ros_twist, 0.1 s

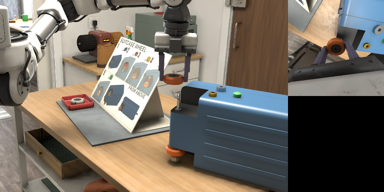R 672 -115 259, 0 0 -100, 72 -69 0, 56. Camera 17 -795 519, 59 74 -32, 78 -62 2

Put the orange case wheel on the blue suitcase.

twist: {linear: {x: 0.006, y: -0.058, z: -0.046}, angular: {x: 0.00, y: 0.00, z: 0.00}}
gripper: {position: 0.046}
